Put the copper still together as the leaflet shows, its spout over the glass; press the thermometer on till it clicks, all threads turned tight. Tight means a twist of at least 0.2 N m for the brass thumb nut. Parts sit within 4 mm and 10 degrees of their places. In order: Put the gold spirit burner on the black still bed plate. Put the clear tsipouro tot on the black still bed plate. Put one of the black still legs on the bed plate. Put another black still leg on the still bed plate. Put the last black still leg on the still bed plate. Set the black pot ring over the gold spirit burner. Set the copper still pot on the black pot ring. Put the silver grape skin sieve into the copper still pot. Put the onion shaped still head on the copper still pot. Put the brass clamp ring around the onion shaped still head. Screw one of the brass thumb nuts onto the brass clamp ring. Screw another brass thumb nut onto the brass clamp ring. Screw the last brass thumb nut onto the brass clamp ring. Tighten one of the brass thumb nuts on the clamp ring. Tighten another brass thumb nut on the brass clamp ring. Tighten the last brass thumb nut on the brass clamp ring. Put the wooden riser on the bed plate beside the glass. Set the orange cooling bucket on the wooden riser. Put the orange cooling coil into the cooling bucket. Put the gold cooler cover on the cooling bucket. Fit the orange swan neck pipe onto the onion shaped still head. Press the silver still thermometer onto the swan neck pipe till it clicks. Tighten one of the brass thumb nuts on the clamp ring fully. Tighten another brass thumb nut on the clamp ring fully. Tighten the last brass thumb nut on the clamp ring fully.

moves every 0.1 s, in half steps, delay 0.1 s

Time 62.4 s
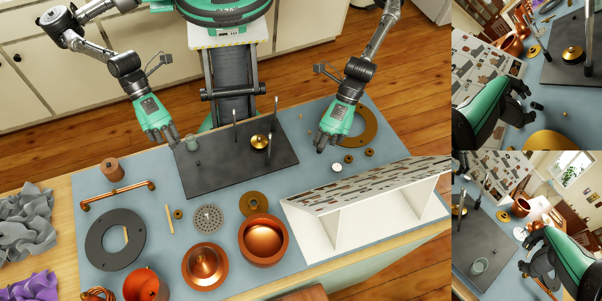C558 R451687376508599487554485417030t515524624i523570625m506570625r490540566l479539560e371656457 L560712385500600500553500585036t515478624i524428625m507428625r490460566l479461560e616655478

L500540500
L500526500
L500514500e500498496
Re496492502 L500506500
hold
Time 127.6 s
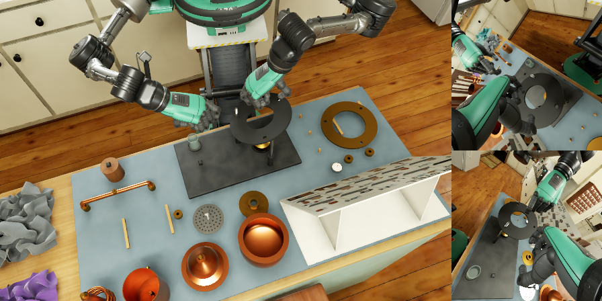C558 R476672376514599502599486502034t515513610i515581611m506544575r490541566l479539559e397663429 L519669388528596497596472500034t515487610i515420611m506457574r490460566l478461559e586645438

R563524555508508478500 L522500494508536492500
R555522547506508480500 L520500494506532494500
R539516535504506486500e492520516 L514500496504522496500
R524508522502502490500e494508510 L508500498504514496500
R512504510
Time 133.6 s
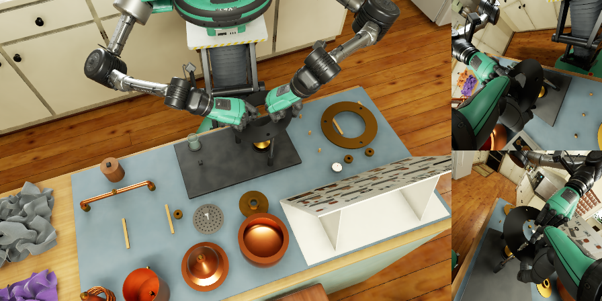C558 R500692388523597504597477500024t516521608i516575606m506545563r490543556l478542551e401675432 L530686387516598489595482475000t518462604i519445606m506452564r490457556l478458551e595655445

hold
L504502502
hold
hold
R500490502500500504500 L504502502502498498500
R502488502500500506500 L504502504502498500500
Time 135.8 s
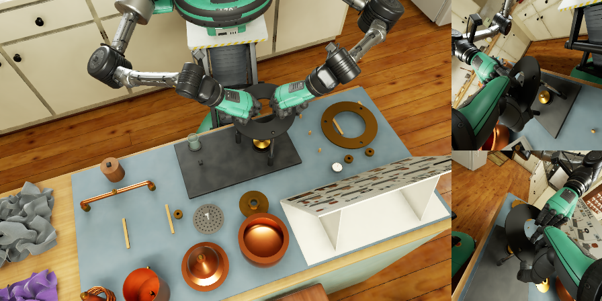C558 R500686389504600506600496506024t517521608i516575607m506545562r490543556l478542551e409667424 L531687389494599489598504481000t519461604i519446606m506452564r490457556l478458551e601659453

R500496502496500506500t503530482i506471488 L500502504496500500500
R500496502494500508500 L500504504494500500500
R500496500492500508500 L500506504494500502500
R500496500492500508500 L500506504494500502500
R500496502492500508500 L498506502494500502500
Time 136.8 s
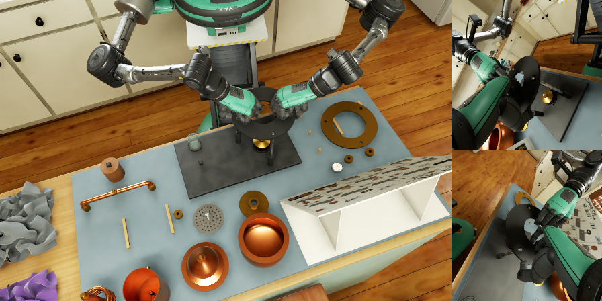C558 R500686389493600495599507508023t517522608i516576607m506545562r490543556l478542551e410665423 L530691389485596479598512482000t519461604i519446606m506452564r490457556l478458551e605662460

hold
hold
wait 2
R500500502502502502500 L498502504
R500504500504502502500 L498508504
R500512500508502502500 L498514502
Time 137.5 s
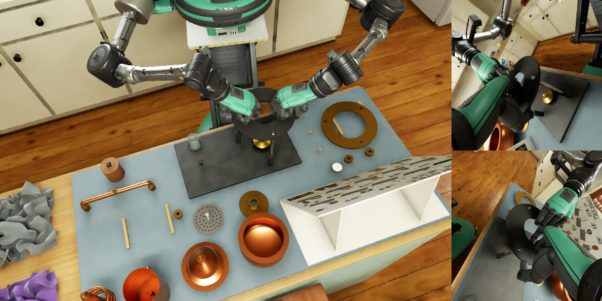C558 R500687389493600496599507508023t517522608i516576607m506545562r490543556l478542551e410665423 L530691389484596478598512481000t519461604i519446606m506452564r490457556l478458551e605663460

R500518500512502502500 L500518502
R500520500514502502500 L500522502498500494500
R500520500512502504500 L500522502
R500520500512502504500 L500522502
R500516500512502502500 L500522502
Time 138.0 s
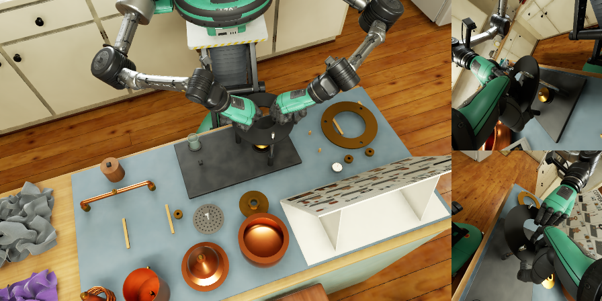C558 R500693389492599507599508508023t517522608i516576607m506545562r490543556l478542551e412667423 L530697389485596477598511481000t519461604i519446606m506452564r490457556l478458551e605665461

R500512500510502502500 L500516502
R500506500506502502500 L498510504e502494500
L498504504
hold
R500494500500502502500
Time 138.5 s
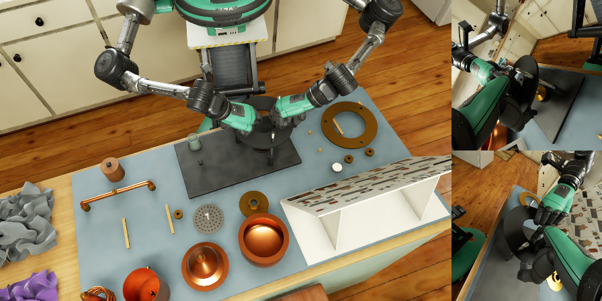C558 R500696389492599514599507508023t516522608i516576607m506545562r490543556l478542551e413669423 L530701389484596477598511482000t520461604i520447605m506452564r490457556l478458551e605665462

L500498502
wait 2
R500502500 L500504502496500494500
R500510500 L500512502494500494500
R500518502e498500500 L500520502492502494500
R500524502e498502502 L500528502492502496500
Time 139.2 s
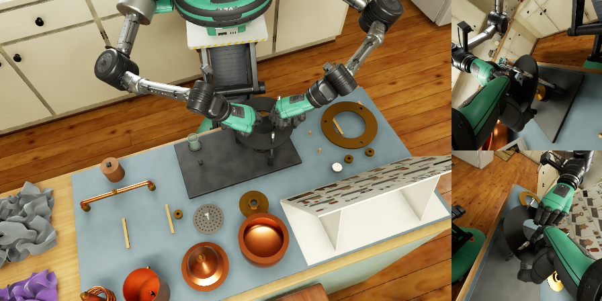C558 R500698389492599514599507508023t516522608i516576607m506545562r490543556l478542551e413669424 L530702389485596475598511481000t520461604i520447605m506452564r490457556l478458551e605665463

R500530500e500508504 L500534502494502496500
R500536500e502512504 L500538502496500494500
R500538500e502514504 L500542502
R500538502e502512504 L500540504
R500528502 L500532504
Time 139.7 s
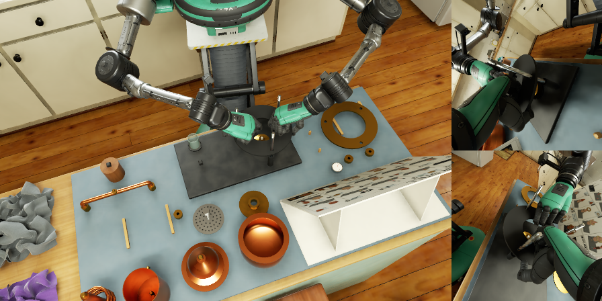C558 R499708389492599514599507508023t516522608i516576607m506545562r490543556l478542551e412673425 L530712389485594471598509480000t520461604i520447605m506452564r490457556l478458551e605668465

R500518500 L500524502i504519485
R504508502t503526488i506476483 L500520506
R504504502 L500518504
R504500500
hold
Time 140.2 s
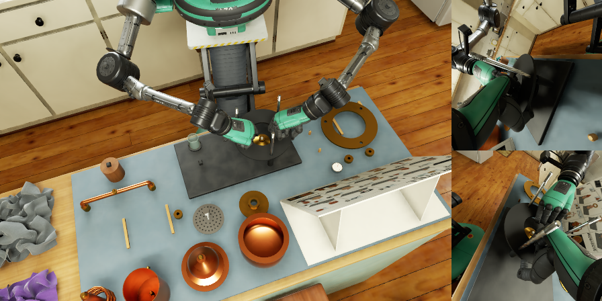C558 R499714389492599512599508507017t517524607i517568609m506544562r490543556l478542551e412675426 L530717389485594470598509480000t520461604i520448604m506452564r490457556l478458551e605670465

Rt503527485
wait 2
R502498500t502525488i505480486m500501501l500499501 Lt500486492i501510494m500501500
Rt500512497i502491495m500498503r500498504l501498503 Lt500500499i500501500m500500501
Rt498495503i499508502m500499506r500496506l501498506 Lt500501500i499500500
Rt497488504i499514503m500500511r500498505l501498507 Lt500501500i499499499
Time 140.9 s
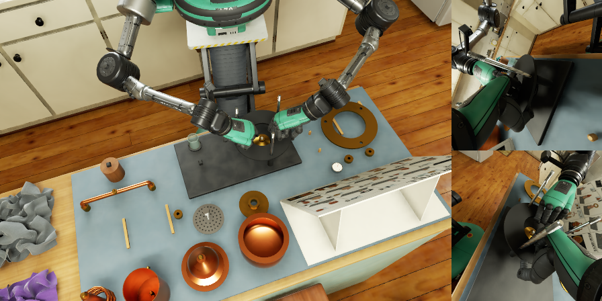C558 R499715389491599511599508508017t517524608i517568610m506543563r490542557l478541552e412675426 L530717389485594470598509480000t520462604i520448606m506452563r490457556l478458551e605670465

Rt497487503i499514501m500502511 Lt500500499i500499498m500500501
Rt499491501i499511500m500502509r500500502l500499503 Lt500501500i501499498
Rt500497500i499503500m500501505r500500502l500500502 Lt498508502i499490500m500502504r500502504l501502502
Rt501500500i500499500m500501503r500500502 Lt496517501i498482501m500505507l501503503
Rt500501500i500497500r500500502 Lt495523501i496474500m499503507r500502507l500502505
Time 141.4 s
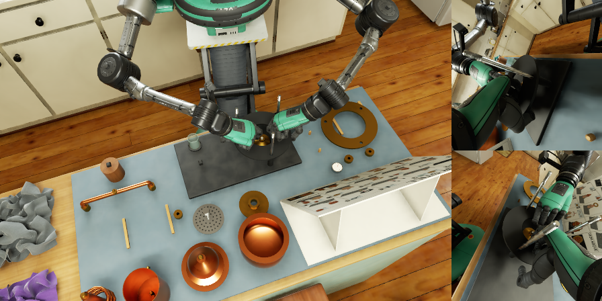C558 R499714389491599513599508507038t515511612i515585613m506544576r490540563l478539559e413675426 L530718389487595471598508480004t520466605i519442606m507453564r490457556l478459551e605670465

Rr500500502 Lt496518507i495472504m499503509r500500504
Lt498509505i497486505m499500510r500500502l500500502
Rm500500499 Li499499505m500500508r500500502l501500502
Li501507502m500498507r500500502
Lr500500502l501500502
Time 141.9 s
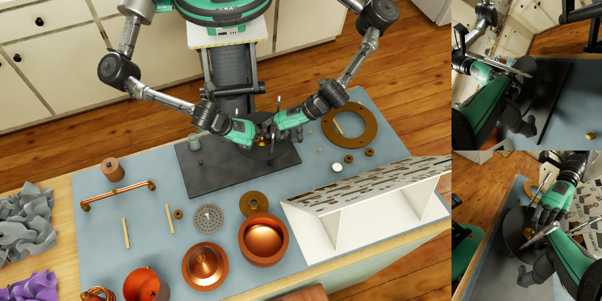C558 R499714389491599514599508507036t515512612i515582613m506544577r490540566l478539560e413675426 L530718389487595470598507480038t515489611i514413612m506458574r490459563l478461557e605670465

Rm500500499 Lr500500502l500500502
Rm500500498
hold
Lr500501501
Lm500498504
Rm501499499
hold
R498504498 Lm500498503
R498504496m500499500
hold
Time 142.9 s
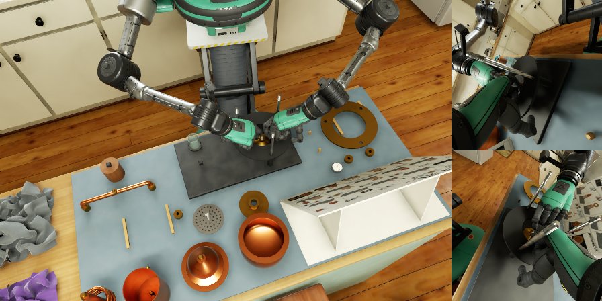C558 R500714389492599513599507507035t515512612i515582613m507543574r490540566l478539560e413675426 L530717389487595470598507480036t515488611i515418612m506457575r490460566l478461559e605670465

hold
R498502498m500500501 L500504500m500498503
R498500498 L502502502
R500496498 L502496502m500499502
R502490500m499500500 L504490502
R502478500 L504478500
R502464500 L502464500m500501498
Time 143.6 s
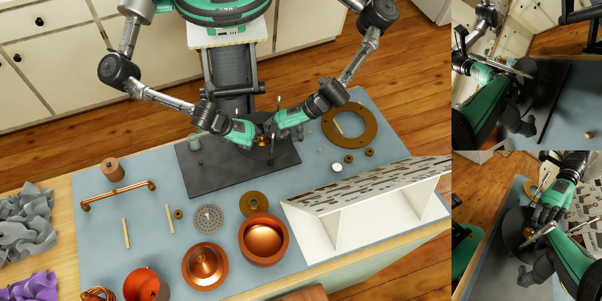C558 R499714388491599514599508507035t515512612i515582613m506543575r490540566l478539560e413674426 L531717389487595471598507480037t515488611i515418612m506455577r490460566l478461559e605670465

R500448502 L500448500
R500434502 L498432500m500501498
R500420500 L498420500
R500414500 L498414498e504470488
R500412502 L500412498
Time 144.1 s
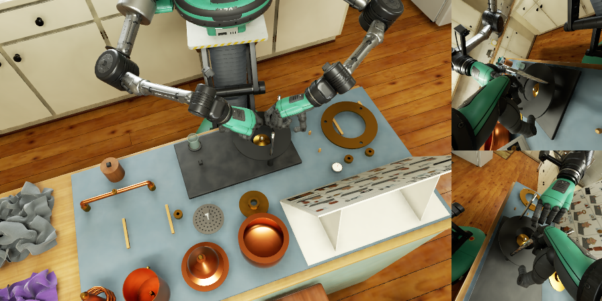C558 R500698389491599514599508507035t515512612i515582613m506543575r490540566l478539560e413669423 L531701389487595470598507480036t515488611i515418612m506456575r490460566l478461559e606665464

R500416502 L500416500
R500428502e508462486 L498430500
R500448500 L498448500
R500472500 L500472500
hold
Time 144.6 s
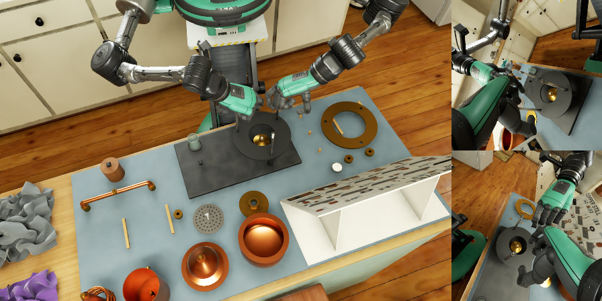C558 R500678389491599514599508507035t515512612i515582613m506543575r490540566l478539560e415660420 L531681389487595471598507480036t515488611i515418612m506456575r490460566l478461559e606659460

hold
L500500500
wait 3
R500500502
hold
hold
R500498500
hold
B501500505
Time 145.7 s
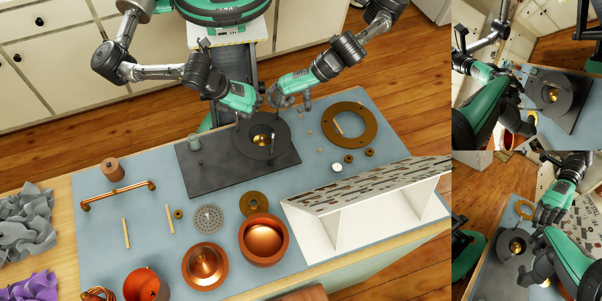C558 R500677389491599514599508507035t515512612i515582613m506543575r490540566l478539560e415659420 L531680389487595471598507480036t515488611i515418612m506456575r490460566l478461559e606658460

B505502519
B510504537
B513505551
B515505557
B514505554
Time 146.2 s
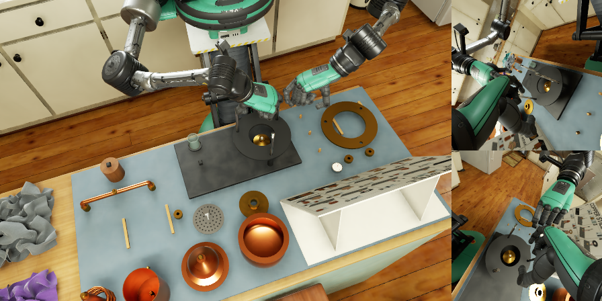C558 R515677387490599513598507519035t515512612i515582613m506543575r490540566l478539560e425659409 L546680390491595469599507492036t515488611i515418612m506456575r490460566l478461559e611658468

B511504543
R496498504500500500500 B506503525
hold
hold
hold
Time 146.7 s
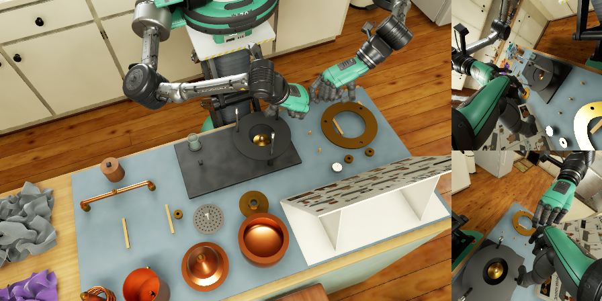C558 R530677387488599512595508530035t515512612i515582613m506543575r490540566l478539560e441659397 L560680393494595469600508503036t515488611i515418612m506456575r490460566l478461559e617658480

hold
hold
hold
hold
hold
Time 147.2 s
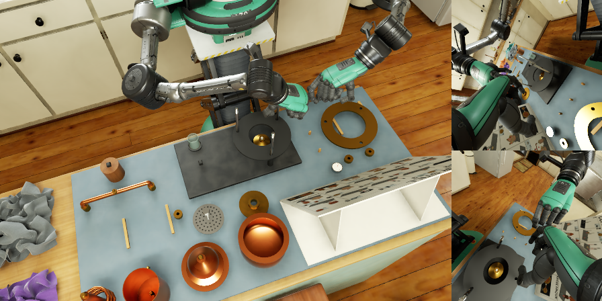C558 R529677386488599512595508530035t515512612i515582613m506543575r490540566l478539560e440659397 L560680393494595469600507503036t515488611i515418612m506456575r490460566l478461559e616658479

hold
Rt501498503i500502504m500500503
Rt502492509i502510510m500504520
Rt503485511i505518511m499523540
Rt498482508i505518507m500548545
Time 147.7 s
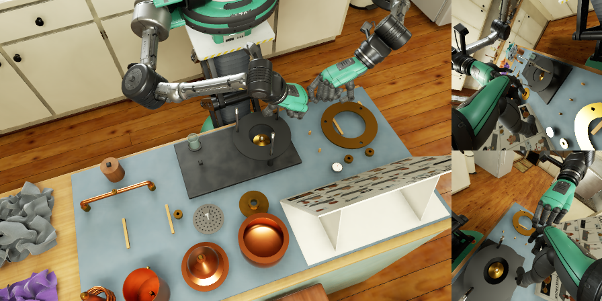C558 R529677387488599512595508530044t516507618i516589620m506544587r490540566l478539560e440659397 L560680393494595469600507503036t515488611i515418612m506456575r490460566l478461559e616658479

Rt500485503i506512502m500551529
Rt500491500i505505500m502542510
Rt500495500m501522501
hold
hold
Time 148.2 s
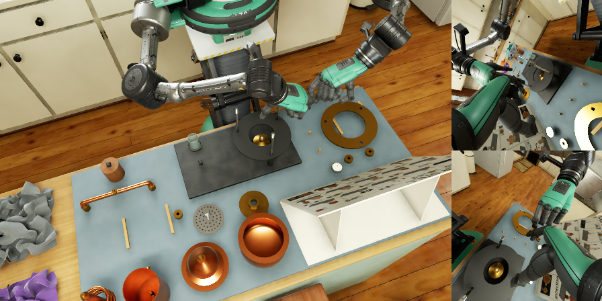C558 R529677387488599512595508530096t516488623i524606624m506605626r490540566l478539560e440659397 L560680393494595469600507503036t515488611i515418612m506456575r490460566l478461559e616658479

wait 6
R498498498t500503501i500498501
R494496488500504500500t499511502i500491501m500494500
R489492474498510498500t499516501i500486501m500488500
R477488452496516498500i500488500
R467484431496522498500t500509500i500490500m500489500
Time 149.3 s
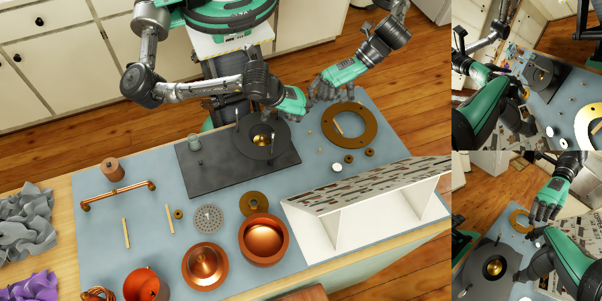C558 R527676382490599511597507525080t515501625i524594626m506598626r490540566l478539560e439659397 L560680393494595469600507503036t515488611i515418612m506456575r490460566l478461559e616658479

R462482415494528496500t500510500i500489500m500488500
R458482407494530496500t500514500i500489500m500488500
R456488407494530496500t500512500i500489500m500488500
R458494405492530496500t500509500i500495500m500488500
R458498405492530496500t500502500i500495500m500495500
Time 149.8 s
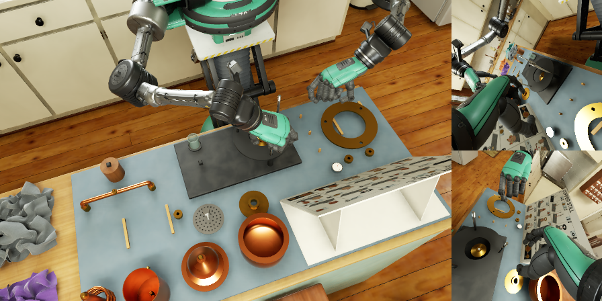C558 R517672358496600509600504498046t515517625i524578626m506580626r490540566l478539560e433656397 L559680393494595469600507503036t515488611i515418612m506456575r490460566l478461559e616658479

R458504409492530496500t500502500i500496500m500495500
R460518413492532498500t501504499i500495499m500497499
R464534417494532496500t502519496i499489498m500490497r500501498l501500498e488500502
R468554423494530496500t500501500i500501500m500499500r500500501l501500500
R469568429492530496500t499496501i500503501r500500501
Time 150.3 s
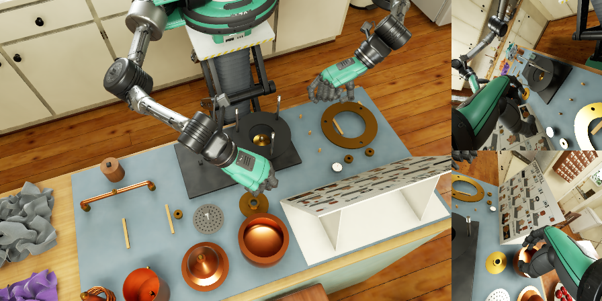C558 R506677334501600504595500469024t516529623i523568624m506569624r490540565l479539559e430654397 L560680393494595469600507503036t515488611i515418612m506456575r490460566l478461559e616658479

R473570437492530496500l500500501
R475564445494526498500
R483546460494518498500
R490528476496512498500
R496514490498506500500
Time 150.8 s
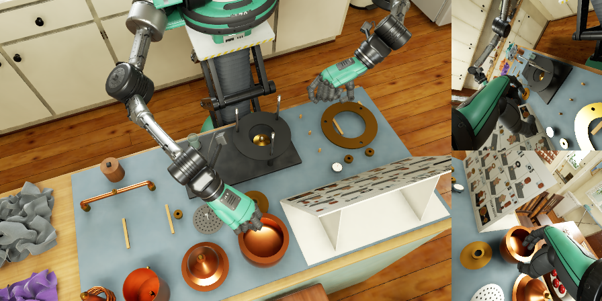C558 R499693319504600498586496449037t515521625i523573626m506573625r490540566l479539560e429660398 L559680393494595469600507503036t515488611i515418612m506456575r490460566l478461559e616659479

hold
hold
hold
hold
R502508502
R504520502
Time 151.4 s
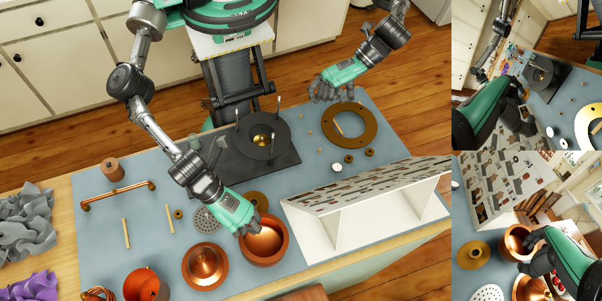C558 R499694318504600498585496447037t515521625i523573626m506573625r490540566l479539560e429660399 L560680393494595469600507503036t515488611i515418612m506456575r490460566l478461559e616659479

R506534502
R504544504
R502546502
R500538500498500500500
R500526500
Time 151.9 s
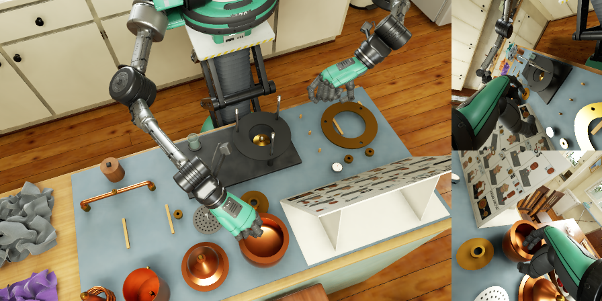C558 R500704319504600498585496447037t515521625i523573626m506573625r490540566l479539560e430664400 L560680393494595469600507503036t515488611i515418612m506456575r490460566l478461559e616659479

R500512500
R500504502
hold
hold
hold
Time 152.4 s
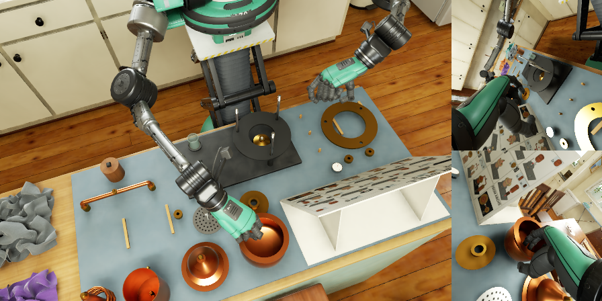C558 R500707319504600497585495447037t515521625i523573626m506573625r490540566l479539560e430666400 L560680393494595469600507503036t515488611i515418612m506456575r490460566l478461559e616659479

Rt500506500i500494500m500495500
R500500500
Rt500506500i500493500m500495500
Rt500505500i500493500m500495500
Rt500505500i500493500m500495500
Rt500505500i500493500m500495500
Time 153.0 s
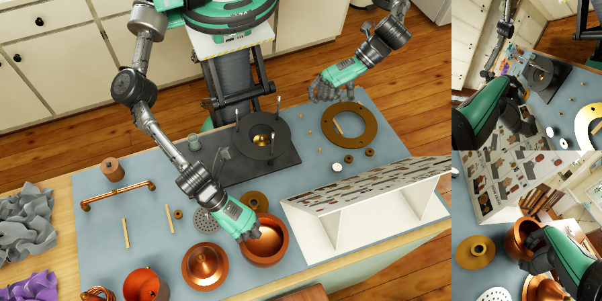C558 R500708319504600497585495447021t515528625i524564626m506566625r490540566l479539560e430666400 L560680393494595469600507503036t515488611i515418612m506456575r490460566l478461559e616659479

Rt500505500i500493500m500495500
Rt500505500i500493500m500495500
Rt500505500i500493500m500495500
Rt500505500i500494499m500495500
Rt500505500i500498499m500495500
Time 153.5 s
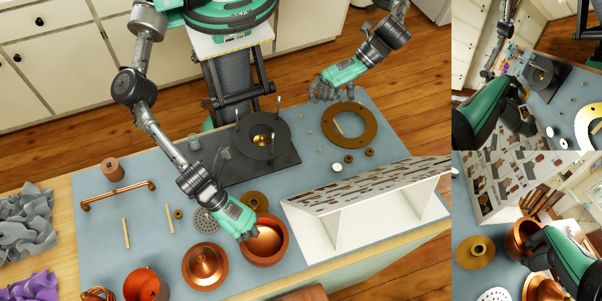C558 R500708319504600497585495447006t515536625i524556627m506558626r490540566l479539560e430666400 L560680393494595469600507503036t515488611i515418612m506456575r490460566l478461559e616659479

Rt500501500m500495500
Rt500500499m500495500
Rt502522491i497486495m500491495r500500498l500500499
Rt505541478i494476489m499483488r500500497l500500497
Rt509551464i492470484m498477482l501500497
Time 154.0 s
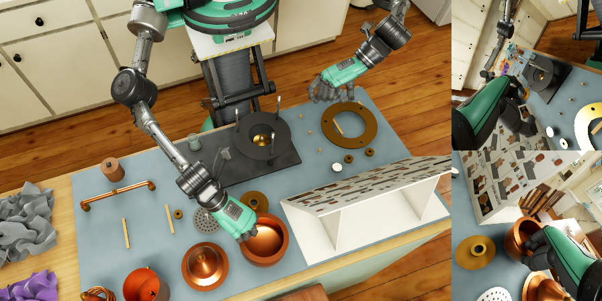C558 R500708319504600497585496447000t515538624i525554626m506553626r490540565l479539559e430666400 L560680393494595469600507503036t515488611i515418612m506456575r490460566l478461559e616659479

Rt509549465r500500497
Rm498475483r500500497l501501497
Rt511547466m498475482
Rr500500497l500500498
Rr500500497l500500498
hold
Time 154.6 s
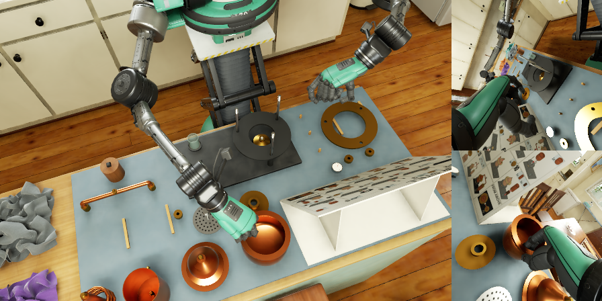C558 R500708319503600497585496447000t513541623i524552626m506554625r490540561l479540555e430666400 L560680393494595469600507503036t515488611i515418612m506456575r490460566l478461559e616659479

hold
R500492502r500501498l500501498
hold
hold
R500486502t512547467m498474481r500501499l500501499
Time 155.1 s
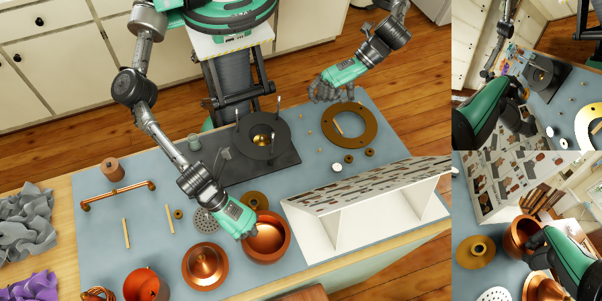C558 R500708319503600498585496447000t513541623i523552626m506554625r490541557l479541552e430666400 L560680393494595469600507503036t515488611i515418612m506456575r490460566l478461559e616659479

R500474502
R500454504498498498500
R500434506498494496500r499502499
R500410512500490496500e492464492
R500396516500486498500e494458492
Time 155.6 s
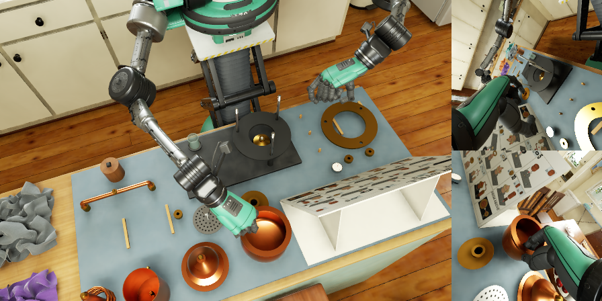C558 R500700319503600497586496449000t513541623i523552626m506554625r490542556l478542551e429663399 L560680393494595469600507503036t515488611i515418612m506456575r490460566l478461559e616659479

R502390518498484498500e500458490
R500392520500482498500e504458492
R500390520500482498500e510454492
R500392522500482498500e514452492
R501398528500482498500
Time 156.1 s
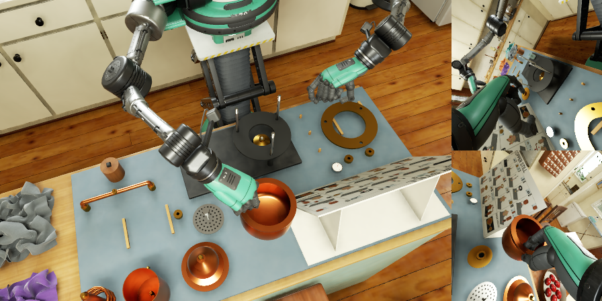C558 R500672324504600498593496463000t513541623i523552626m506554625r490543556l478542551e430651397 L560680393494595469600507503036t515488611i515418612m506456575r490460566l478461559e616658479

R501408536500482498500
R503430554500482498500
R503456574500480498500
R500478592500480498500
R502490604500482498500e446524515
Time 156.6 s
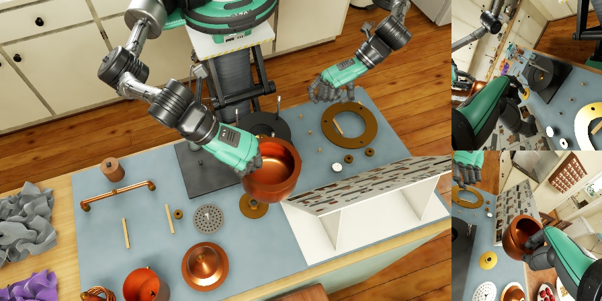C558 R501652336504600499598496480000t513541623i523552626m506554625r490543556l478542551e429644396 L560680393494595469600507503036t515488611i515418612m506456575r490460566l478461559e616658479

R504496610500482498500e448522517
R504500610502482498500t513547467m498473480e456522517
R504498608502482498500e464520515
R504502608502482498500e466518515
R504514602502482498500e470520515
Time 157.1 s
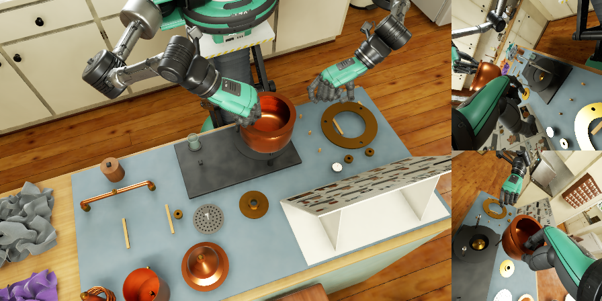C558 R501651365504600498600496497000t513541623i523552626m506554625r490543556l478542551e417650401 L560680393494595469600507503036t515488611i515418612m506456575r490460566l478461559e616658479

R504526592502482498500e470522517
R503542574504484498500
R503550556504488498500
R501544534502492498500
R502528516
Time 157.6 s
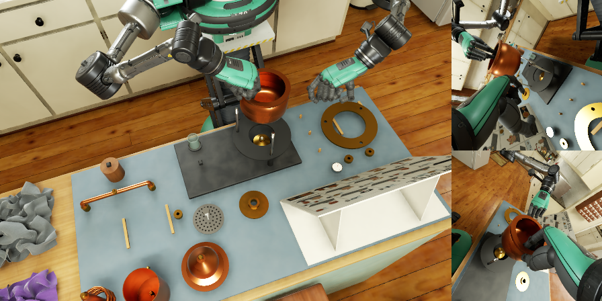C558 R502660387503600499599497512000t513541623i523552626m506554625r490543556l478542551e410656405 L560680393494595469600507503036t515488611i515418612m506456575r490460566l478461559e616658479

R500512506502498496500
R500500504
hold
Rt514546467m498473479
hold
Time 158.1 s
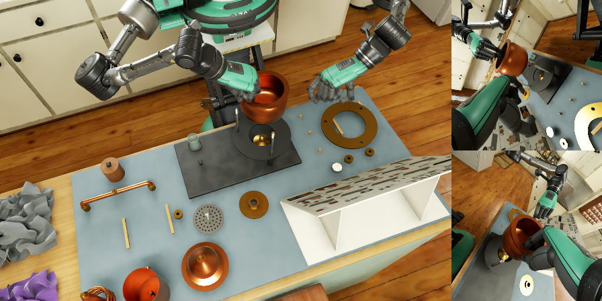C558 R503664389504600500599496514000t513541623i523552626m506554625r490543556l478542551e408658406 L560680393494595469600507503036t515488611i515418612m506456575r490460566l478461559e616658479

hold
hold
hold
R500498500
hold
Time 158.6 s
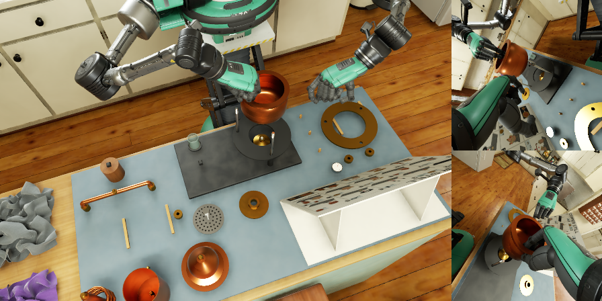C558 R503664389504600500599496514000t514541623i523552626m506554625r490543556l478542551e408658406 L560680393494595469600507503036t515488611i515418612m506456575r490460566l478461559e616658479

hold
hold
R498498498500500496500
R498500494
R496502492m498472478
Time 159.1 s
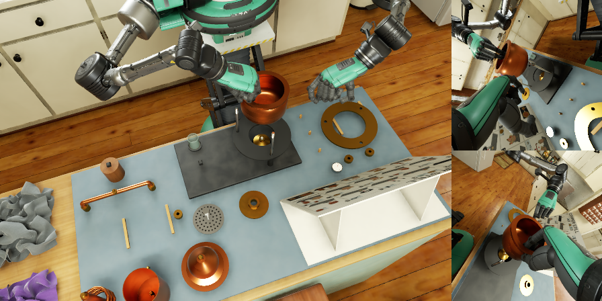C558 R503665389504600500599496514000t514541623i523552626m506554625r490543556l478542551e408658406 L560680393494595469600507503036t515488611i515418612m506456575r490460566l478461559e616658479

R496504490502500496500
R498508492
R500508496500500496500
R500512500
R500518502
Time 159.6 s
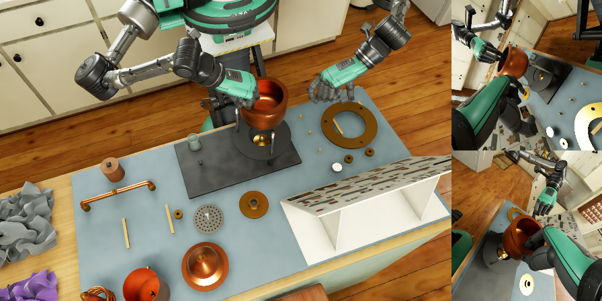C558 R502667386506600500599494514000t514541623i523552626m506554625r490543556l478542551e407659407 L560680393494595469600507503036t515488611i515418612m506456575r490460566l478461559e616658479

R500530502
R500542500
R500550500
R500552502
R500554502
